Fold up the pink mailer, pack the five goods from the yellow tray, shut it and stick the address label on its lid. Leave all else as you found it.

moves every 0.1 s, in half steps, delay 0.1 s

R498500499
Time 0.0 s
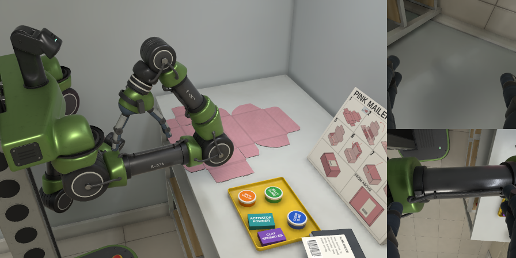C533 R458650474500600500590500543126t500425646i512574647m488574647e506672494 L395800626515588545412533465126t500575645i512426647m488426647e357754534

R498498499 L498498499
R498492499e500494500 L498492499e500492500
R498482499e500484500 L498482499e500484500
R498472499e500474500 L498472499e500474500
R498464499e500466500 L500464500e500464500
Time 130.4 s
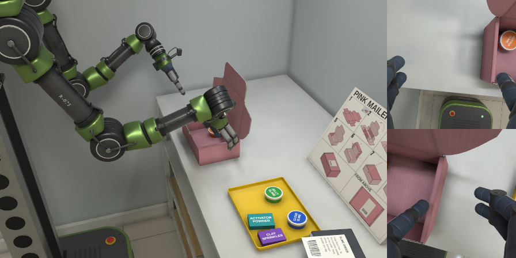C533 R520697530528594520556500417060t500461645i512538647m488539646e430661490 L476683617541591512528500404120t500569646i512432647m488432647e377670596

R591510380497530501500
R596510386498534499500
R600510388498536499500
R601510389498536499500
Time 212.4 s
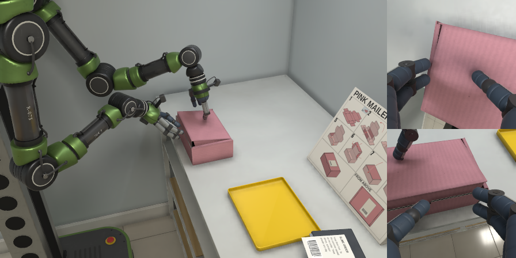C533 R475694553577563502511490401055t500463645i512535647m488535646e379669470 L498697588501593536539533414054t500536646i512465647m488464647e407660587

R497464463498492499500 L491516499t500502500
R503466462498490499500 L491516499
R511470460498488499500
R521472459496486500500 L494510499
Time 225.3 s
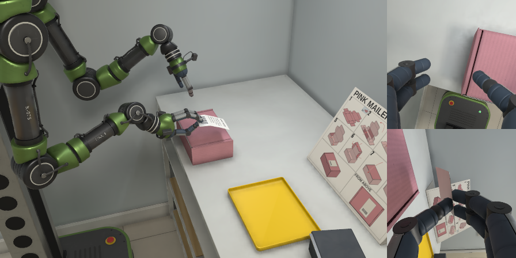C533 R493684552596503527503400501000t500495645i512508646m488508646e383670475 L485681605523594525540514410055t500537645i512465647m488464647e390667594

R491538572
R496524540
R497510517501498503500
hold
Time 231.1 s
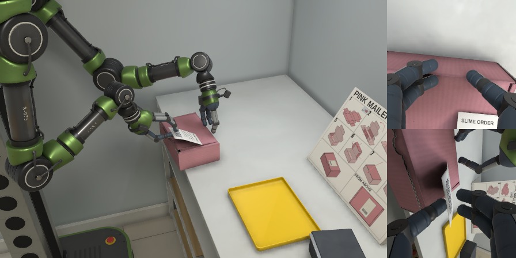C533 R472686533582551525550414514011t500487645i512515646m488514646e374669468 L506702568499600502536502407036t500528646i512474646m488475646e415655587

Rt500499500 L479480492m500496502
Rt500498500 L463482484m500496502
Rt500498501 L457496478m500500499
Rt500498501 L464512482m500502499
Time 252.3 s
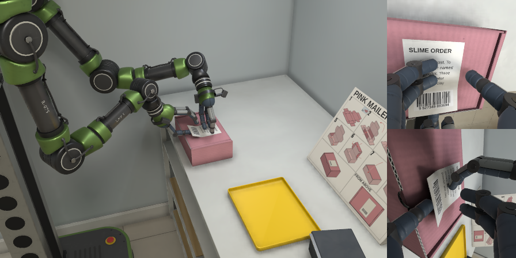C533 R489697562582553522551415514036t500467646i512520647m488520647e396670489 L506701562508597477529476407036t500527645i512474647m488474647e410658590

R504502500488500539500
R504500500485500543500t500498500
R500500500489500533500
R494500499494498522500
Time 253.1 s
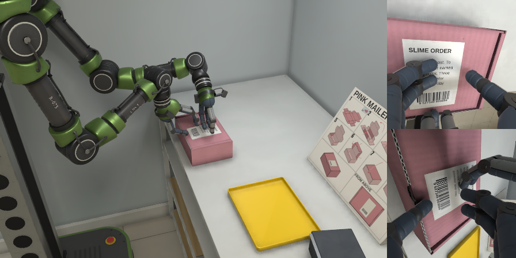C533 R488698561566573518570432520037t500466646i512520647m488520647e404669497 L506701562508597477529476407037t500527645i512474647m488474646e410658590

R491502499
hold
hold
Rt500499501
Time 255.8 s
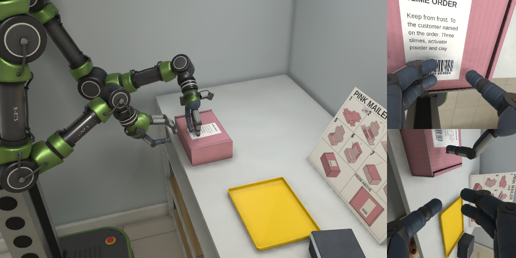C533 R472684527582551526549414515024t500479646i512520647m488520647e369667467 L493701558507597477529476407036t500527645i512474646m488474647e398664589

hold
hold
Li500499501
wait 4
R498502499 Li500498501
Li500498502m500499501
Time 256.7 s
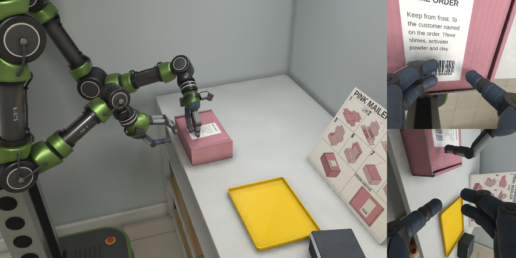C533 R472684527582551525549414515024t500479646i512520647m488520647e369667467 L492701559508597477529476407035t500527645i512475646m488475646e398664589

Li500497502
hold
hold
Rt500492500i500508500m500509500 L494464506501500498500t500508500i500487501m500489500
Rt500484500i500517500m500517500 L484424518505500496500t500517500i500476500m500478499
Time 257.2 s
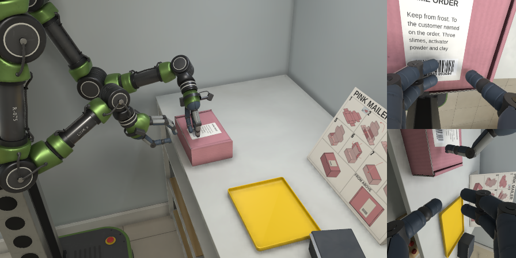C533 R472684527582551525549414515027t500477646i512521647m488521647e368667467 L492701559508597477528476407039t500529645i512473647m488472647e398664589

Rt500484500i500517500m500517500 L465408549513498487500t500520500i500472499m500476499
Rt500489500 L444416583521496478500i500486499m500486500
L428436606528494470500i500497499m500495500
Ri500502500 L420446618532494468500
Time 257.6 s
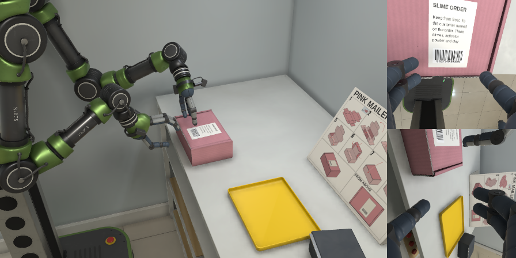C533 R472684527582551526549414515059t500462646i512537647m488537647e368667467 L486688569518597486528481406080t500548645i512450647m488451647e390667591

L418450621534494467500
L420452622534494467500
L418452621534494467500
L423454617533496469500
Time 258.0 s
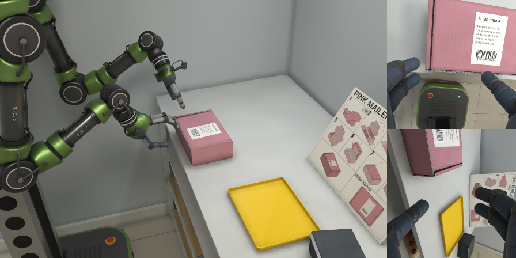C533 R472684527582551526549414515060t500461646i512538647m488538647e368667467 L475680588536593503529492404080t500549645i512452646m488452647e375670592

L440466585526496476500
L464480551516498486500
hold
hold
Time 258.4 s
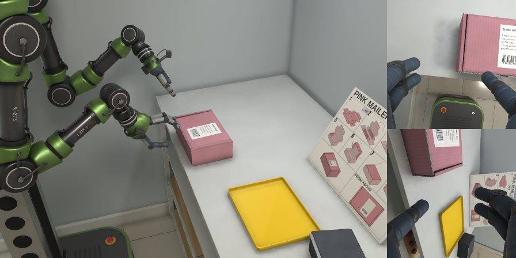C533 R471684527582551525549414515060t500461646i512538647m488538647e369667467 L468676599545588513529499404080t500549645i512452646m488452647e366671591

hold
hold
hold
hold
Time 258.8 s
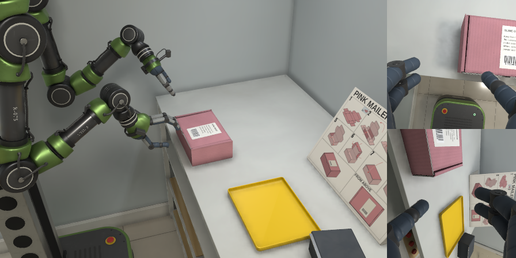C533 R472684527582551525549414515060t500461646i512538647m488538647e369667467 L468676599545588514530500404080t500549645i512452646m488452647e366671591

hold
hold
hold
hold
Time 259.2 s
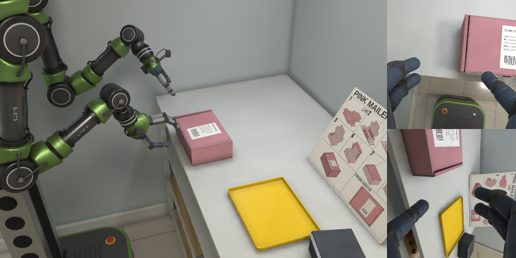C533 R472684527582551525549414515060t500461646i512538647m488538647e369667467 L468676599545588514530500404080t500549645i512452646m488452647e366671591

hold
hold
hold
hold
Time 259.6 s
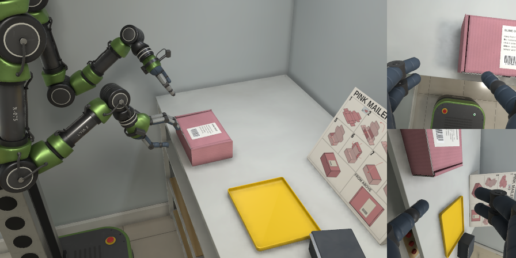C533 R472684527582551525549414515060t500461646i512538647m488538647e369667467 L468676599545588514530500404080t500549645i512452646m488452647e366671591

done
